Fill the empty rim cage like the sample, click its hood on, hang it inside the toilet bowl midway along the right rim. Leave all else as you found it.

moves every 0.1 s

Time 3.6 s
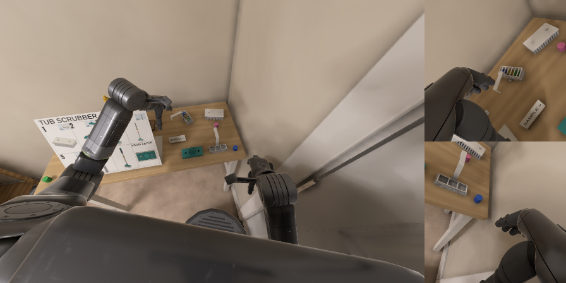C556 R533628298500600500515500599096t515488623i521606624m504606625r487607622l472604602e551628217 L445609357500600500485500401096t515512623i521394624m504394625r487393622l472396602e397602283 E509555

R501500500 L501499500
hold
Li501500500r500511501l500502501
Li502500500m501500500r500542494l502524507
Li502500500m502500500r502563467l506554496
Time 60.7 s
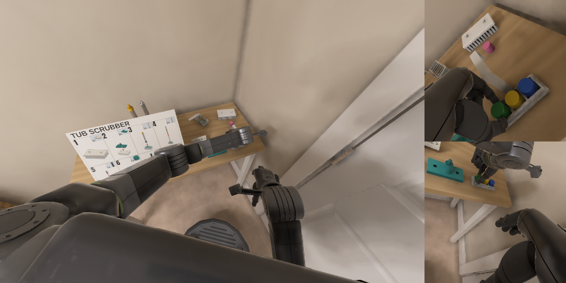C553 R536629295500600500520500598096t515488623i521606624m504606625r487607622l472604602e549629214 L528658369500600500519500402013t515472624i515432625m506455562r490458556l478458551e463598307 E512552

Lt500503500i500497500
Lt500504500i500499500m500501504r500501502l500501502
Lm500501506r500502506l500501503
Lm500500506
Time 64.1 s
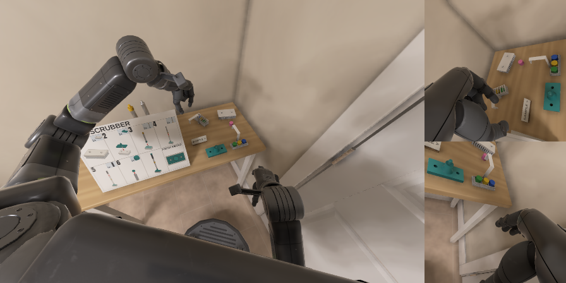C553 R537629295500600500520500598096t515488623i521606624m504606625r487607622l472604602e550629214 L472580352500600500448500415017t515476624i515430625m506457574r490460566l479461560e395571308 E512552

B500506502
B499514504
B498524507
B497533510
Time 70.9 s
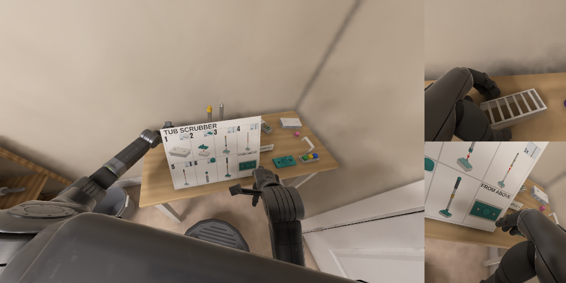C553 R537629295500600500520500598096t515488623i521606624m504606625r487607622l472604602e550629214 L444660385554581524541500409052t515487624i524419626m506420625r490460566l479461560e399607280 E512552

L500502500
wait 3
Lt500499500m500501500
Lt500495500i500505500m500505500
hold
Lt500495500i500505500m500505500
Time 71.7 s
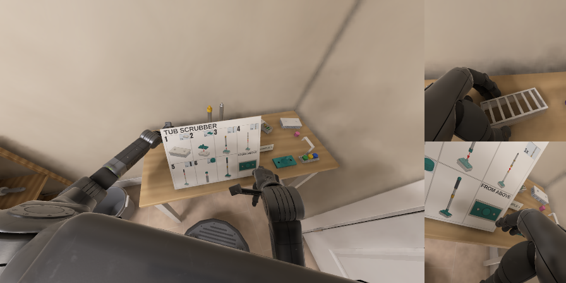C553 R537629295500600500520500598096t515488623i521606624m504606625r487607622l472604602e550629214 L444661385554581524541500409045t515483624i524423626m506424625r490460566l479461560e399607280 E512552

Lt500496500i500505500m500505500
Lt500496500i500506500m500505500
Lt500496500i500506500m500505500
Lt500499500i500501500m500501500
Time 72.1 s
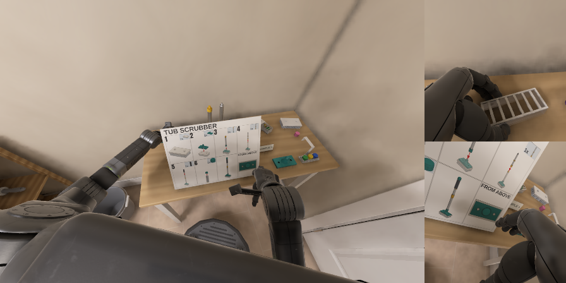C553 R537629295500600500520500598096t515488623i521606624m504606625r487607622l472604602e550629214 L444661385554581524541500409038t515481625i524429626m506428626r490460566l479461560e399607280 E512552

Lt501492499i500503499m500503499r500500499l500500499
Lt501485497i499506498m500506498r500500497l501500497
Lt501482496i499508498m500508497
L501489500501501500500r500500497l501499497
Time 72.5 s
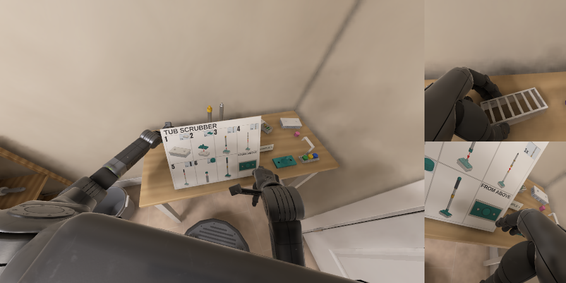C553 R537629295500600500520500598096t515488623i521606624m504606625r487607622l472604602e550629214 L444661385554581524541500409036t515479624i524429625m506429625r490460563l479461557e399607280 E512552

L501472501501503500500t501482496i499510498m500509497r500500497l501500497
L500455501500507500500r500500497l500500498
L501445501499512500500r500500497l500500498
L501441501500515500500
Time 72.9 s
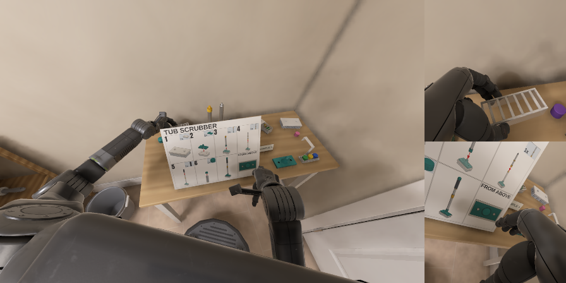C553 R537629295500600500520500598096t515488623i521606624m504606625r487607622l472604602e550629214 L444643385556581518530500405035t515479624i524429625m506429625r490460560l479460554e392600282 E512552

L501440502500516500500i499509498r500499497l500499498
L500439502500516500500
L501440502499516500500
L502439501500516500500r499499498l500499498e492471514
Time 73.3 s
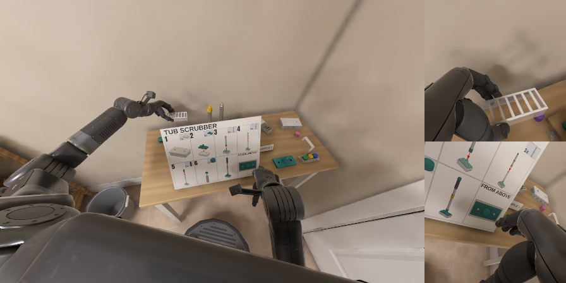C553 R537629295500600500520500598096t515488623i521606624m504606625r487607622l472604602e550629214 L444619385558581505509500400035t515479624i524429625m506429625r490459557l479460552e385586287 E512552

L503439499500516499500
L506441495500516499500
L511443490499516500500t502482496r500498499l500499500
L518447483500516500500
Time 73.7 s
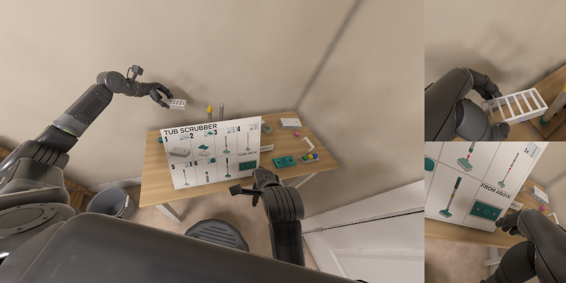C553 R537629295500600500520500598096t515488623i521606624m504606625r487607622l472604602e550629213 L447596382558581492487500401035t515479624i524429625m506429625r490457556l478458551e384578292 E512552

L524454474500516500500
L530465467500516500500
L535473462500516500500
L537483459499516500500
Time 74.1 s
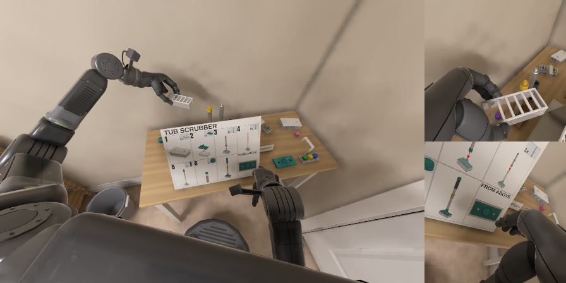C553 R537629295500600500520500598096t515488623i521606624m504606625r487607622l472604602e550629213 L459583368555581480465500406035t515479624i524429625m506429625r490457556l478458551e384574295 E512552

L537490459499515500500
L534494463499514499500
L529497468500512499500
L520498478500508500500
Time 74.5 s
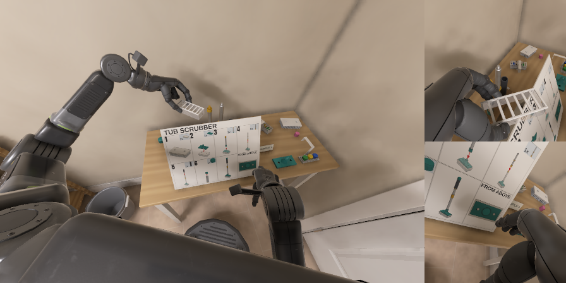C553 R537629295500600500520500598096t515488623i521606624m504606625r487607622l472604602e550629214 L471581353551581470449500414035t515479624i524429625m506429625r490457556l478458551e385576296 E512552

L510499490
hold
hold
hold
B501497498
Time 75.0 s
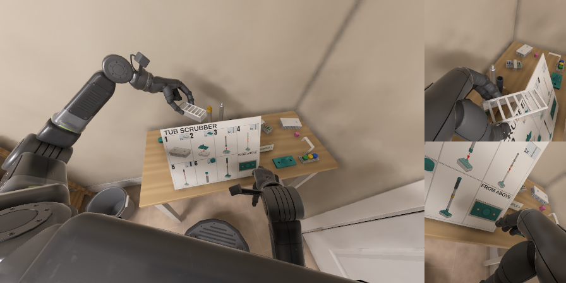C553 R537629295500600500520500598096t515488623i521606624m504606625r487607622l472604602e550629214 L472581352550581469447500415035t515479624i524429625m506429625r490457556l478458551e386576296 E512552

B503488494
B506476488
B508465481
B510455476
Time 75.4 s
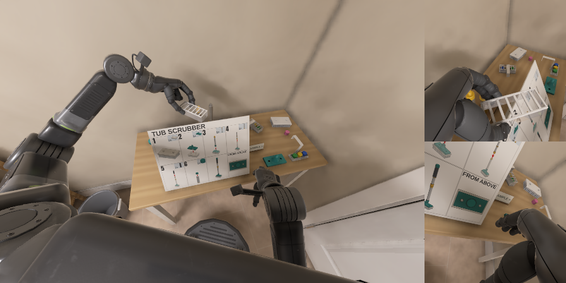C553 R538629295500600500521500598096t515488623i521606624m504606625r487607622l472604602e550629214 L474580352550581469448500415035t515479624i524429625m506429625r490457556l478458551e385576295 E512552

R503500501 B512447472
B513442469
B514438467
B514438467
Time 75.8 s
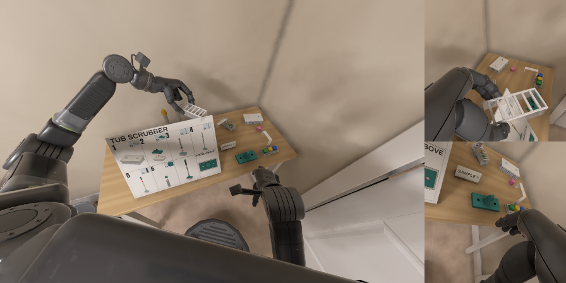C553 R537629295500600500520500598096t515488623i521606624m504606625r487607622l472604602e547629214 L473581352550581469447500415035t515479624i524429625m506429625r490457556l478458551e382576295 E512552

B514440468
B513443469
B511449472
B510456476
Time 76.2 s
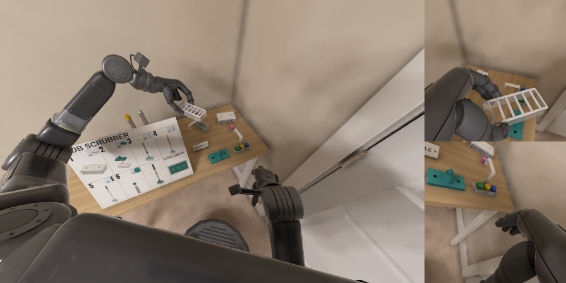C553 R536629295500600500520500598096t515488623i521606624m504606625r487607622l472604602e549629213 L472581352550581469448500415035t515479624i524429625m506429625r490457556l478458551e385576296 E512552

B508465481
B506476487
B503488494
L496499500500500499500
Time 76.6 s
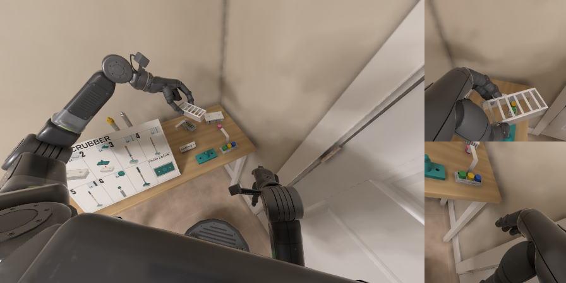C553 R536629296499600500520500598096t515488623i521606624m504606625r487607622l472604602e548629214 L471580352550581469447500415035t515479624i524429625m506429625r490457556l478458551e384576296 E512552

hold
hold
L503499499
hold
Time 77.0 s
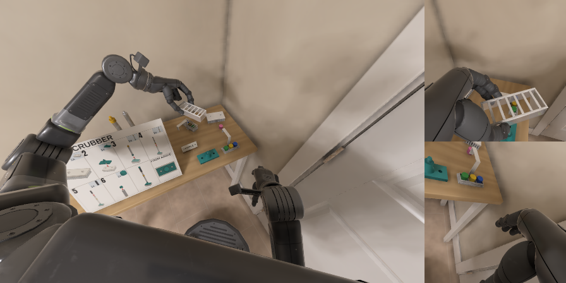C553 R537629296500600500520500598096t515488623i521606624m504606625r487607622l472604602e550629214 L472581352550581469448500415035t515479624i524429625m506429625r490457556l478458551e386576296 E512552

hold
hold
hold
hold
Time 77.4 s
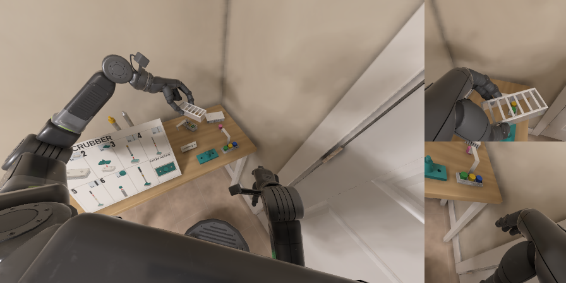C553 R536629296500600500520500598096t515488623i521606624m504606625r487607622l472604602e550629214 L472580352550581469447500415035t515479624i524429625m506429625r490457556l478458551e386576296 E512552

hold
L503501500500499500500
L511513498500494500500
L520527496500489500500
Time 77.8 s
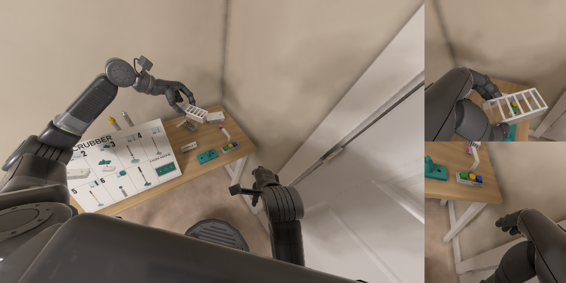C553 R537629296500600500520500598096t515488623i521606624m504606625r487607622l472604602e550629214 L475584352552581472452500412035t515479624i524429625m506429625r490457556l478458551e386577296 E512552

L527539495500484501500
L531544495500481500500
L532547495500480500500
L533547497500480500500
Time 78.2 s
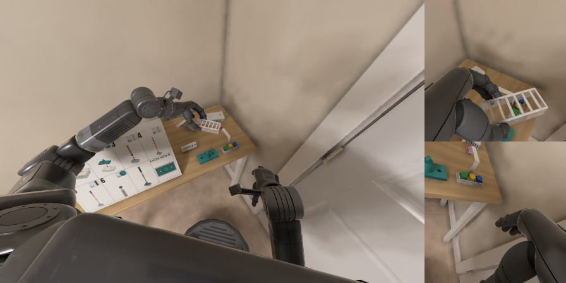C553 R537629296500600500520500598096t515488623i521606624m504606625r487607622l472604602e550629214 L487602351557581485476500403035t515479624i524429625m506429625r490457556l478458551e389585293 E512552

L533547500501480500500
L532548503501480500500
L531549506500479500500
L531549508500479501500
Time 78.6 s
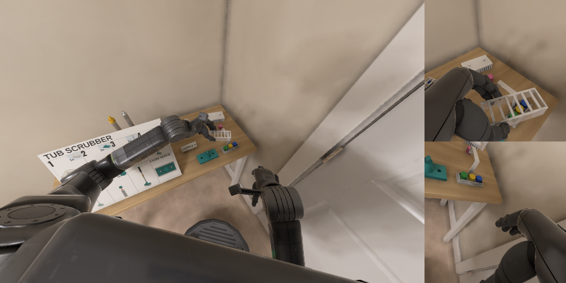C553 R536629296500600500520500598096t515488623i521606624m504606625r487607622l472604602e550629214 L499622353559580502503500400035t515479624i524429625m506429625r490457556l478458551e402602291 E512552

L530549511500479501500
L529548513500479501500
L528547515501480501500
L526545515501481501500e549521490
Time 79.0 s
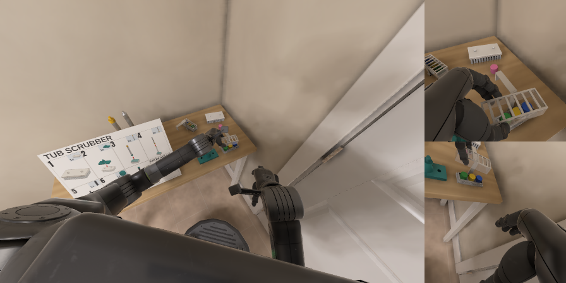C553 R536629296500600500520500598096t515488623i521606624m504606625r487607622l472604602e550629214 L510641358556581518530500405035t515479624i524429625m506429625r490457556l478458551e422616286 E512552

L523540514500483501500
L518531512500486501500
L510518508500492500500
L503507503
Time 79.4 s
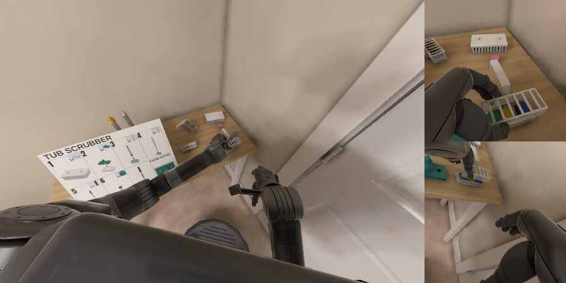C553 R536629296500600500520500598096t515488623i521606624m504606625r487607622l472604602e549629214 L516651362553581526545500411035t515479624i524429625m506429625r490457556l478458551e436620284 E512552

L499501501
hold
hold
L499502501504499501500
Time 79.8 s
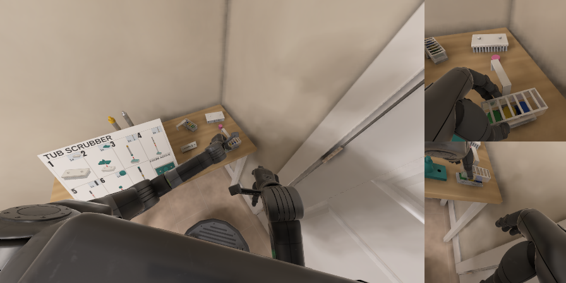C553 R536629296500600500520500598096t515488623i521606624m504606625r487607622l472604602e550629214 L516652363553581527545500411035t515479624i524429625m506429625r490457556l478458551e437620284 E512552

L498506501507499501500
L498509500507499501500
L499509499505499500500
L499507498504500500500
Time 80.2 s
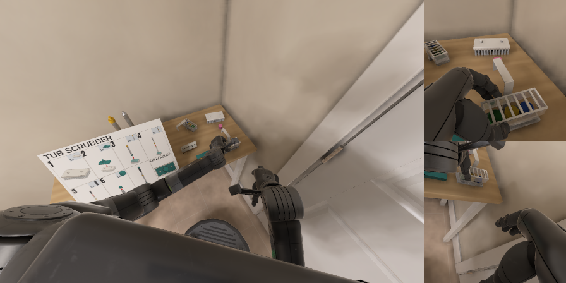C553 R536629296500600500520500598096t515488623i521606624m504606625r487607622l472604602e549629214 L516655363551579534546508412035t515479624i524429625m506429625r490457556l478458551e437622281 E512552

L499506497505500500500
L499504497506500501500
L501503497507499501500
L502502499
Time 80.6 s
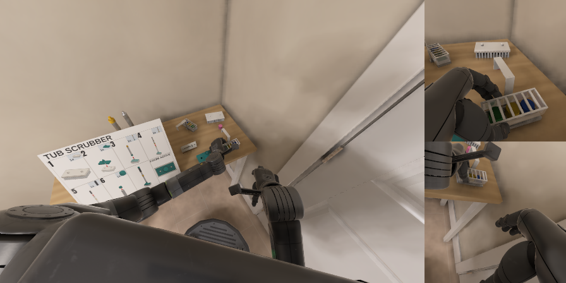C553 R536629296500600500520500598096t515488623i521606624m504606625r487607622l472604602e550629214 L515657362550576541547516413035t515479624i524429625m506429625r490457556l478458551e436623278 E512552

L503501500502500501500
L503500502500500502500
L503500502499500503500
L503500502498500503500
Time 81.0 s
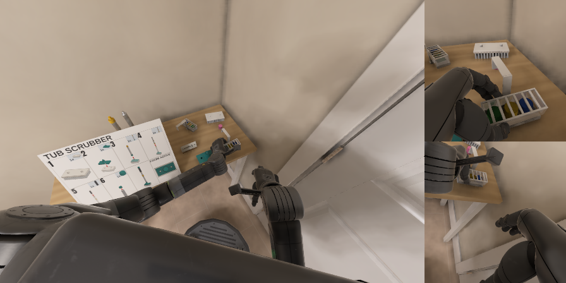C553 R536629296500600500520500598096t515488623i521606624m504606625r487607622l472604602e549629214 L516657362549577541546517413035t515479624i524429625m506429625r490457556l478458551e438623278 E512552

L502500502498500503500
L501500503498500503500
L499500504498500501500
L498500505496500498500e497496507
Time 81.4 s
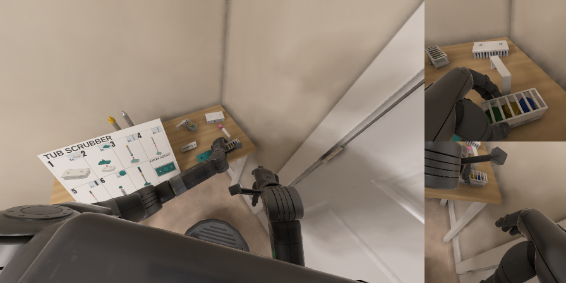C553 R536629296500600500520500598096t515488623i521606624m504606625r487607622l472604602e549629214 L517657363546580538546516412035t515479624i524429625m506429625r490457556l478458551e439622280 E512552

L497501505493500496500
L498501505491500495500
L498502504491500496500
L499502503493500497500
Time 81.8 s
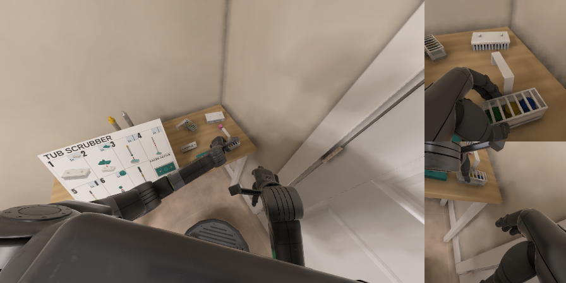C553 R536629296500600500520500598096t515488623i521606624m504606625r487607622l472604602e550629214 L516658364551581530546504411035t515479624i524429625m506429625r490457556l478458551e438621282 E512552

L499502502495500498500
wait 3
Lt501491498i500504499m499504499
Lt499500500i500501500m500501500
Lt500501500i500499500m500499500
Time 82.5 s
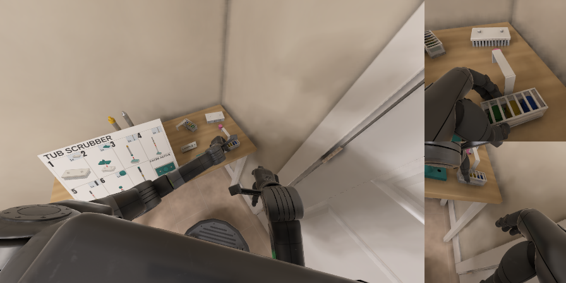C553 R536629296500600500520500598096t515488623i521606624m504606625r487607622l472604602e550629214 L516659365552581527546500411037t515480624i524429625m506429625r490457556l478458551e438621283 E512552

Lt500501500i500498500m500498500
Lt500501500i500497500m500498500
Lt500502500i500497500m500497500
Lt500505500i500495500m500494500r500502504l501502502
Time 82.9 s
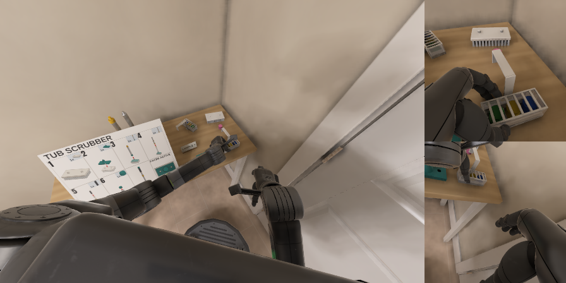C553 R536629296500600500520500598096t515488623i521606624m504606625r487607622l472604602e550629214 L516659365552581527546500411042t515482624i524425625m506426625r490457556l478458551e438621283 E512552

Lt500503500m500495500l500501503
Li500497500r500502507l501502505
Lr500500504l500501504
L500493500r500500504
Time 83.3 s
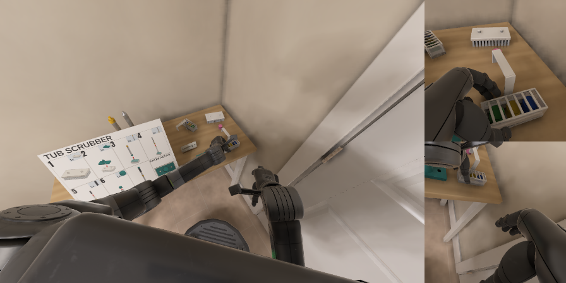C553 R536629296500600500520500598096t515488623i521606624m504606625r487607622l472604602e550629214 L516659365552581527546500411049t515485624i524421625m506421625r490459562l478460556e438621283 E512552

L500481500500499500500l500500502
L501476501498496502500r500500502
L502481502495491505500l501500502
L502488503493487508500r500501501
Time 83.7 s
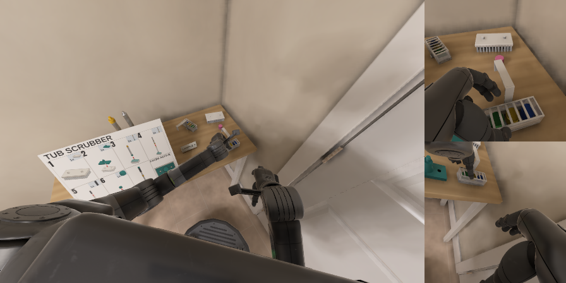C553 R536629296500600500520500598096t515488623i521606624m504606625r487607622l472604602e550629214 L516652365548583527551498414049t515485624i524421625m506421625r490459565l478460558e441620285 E512552

L502492505493485509500r500501501
L502494507493485509500l500501501e531490514
L502497508493485508500
L501499509493486508500e530484517
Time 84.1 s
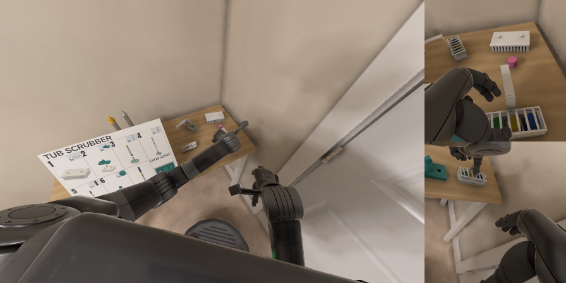C553 R536629296500600500520500598096t515488623i521606624m504606625r487607622l472604602e549629214 L516650367533591527568498427049t515485624i524421625m506421625r490460566l479461560e453616290 E512552

L502501509492486508500e529480520
L502502509492486508500e527476522
L501503508493486509500e528474522
L500501507495488507500e523477517
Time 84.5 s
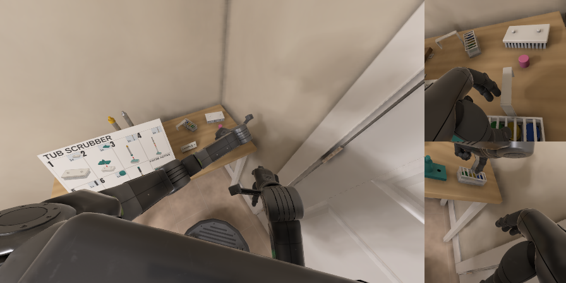C553 R536629296500600500520500598096t515488623i521606624m504606625r487607622l472604602e549629214 L516651370517596522581499442049t515485624i524421625m506421625r490460566l478461560e465607298 E512552

L500499503497494504500
L500499501
hold
L499499500
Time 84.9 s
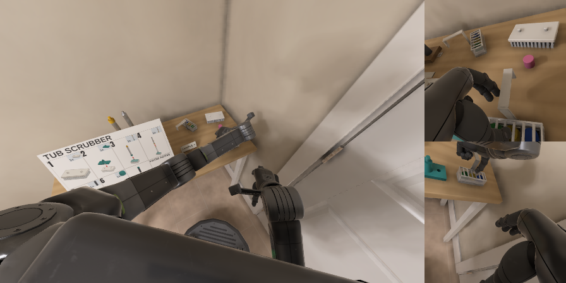C553 R536629296500600500520500598096t515488623i521606624m504606625r487607622l472604602e549629214 L516651371512597520584500446049t515485624i524421625m506421625r490460566l478461560e468604300 E512552

hold
L499502500
L499504499500499499500
L498506499
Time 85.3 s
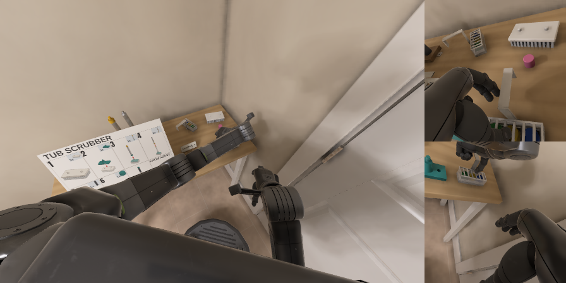C553 R536629296500600500520500598096t515488623i521606624m504606625r487607622l472604602e549629214 L515652371513597520585500447049t515485624i524421625m506421625r490460566l478461560e468604300 E512552

L498505499e497499502
L498506500e496498504
L499505500e497497504
L500506500e499498503
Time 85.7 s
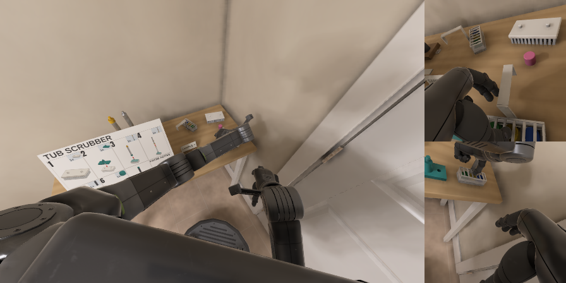C553 R536629296500600500520500598096t515488623i521606624m504606625r487607622l472604602e549629214 L515654371513597521585500447049t515485624i524421625m506421625r490460566l478461560e467604301 E512552

L500507500e499498503
L500509500e499498502
L499511500e500498502
L499513500t499501500e501498501
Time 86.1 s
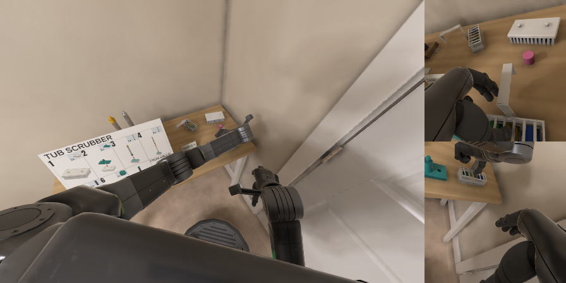C553 R536629296500600500520500598096t515488623i521606624m504606625r487607622l472604602e550629215 L516654372515597521585499447048t516484624i524421625m506421625r490460566l478461560e466603303 E512552

L498515500e502498501
L498517500t498502501e503498501
L498519500e504498500
L499522500t497502501e505499500
